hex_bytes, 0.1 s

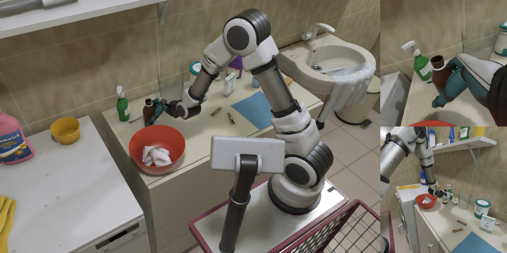R -154 866 926, -70 71 -5, -7 0 100, 90, tips 15 -6 124, 21 99 125, 4 99 125, -12 100 122. Camera 934, 1 71 71, 100 -2 0

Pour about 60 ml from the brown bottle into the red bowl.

8008008008008008000FC800800800800800800800800800800800800
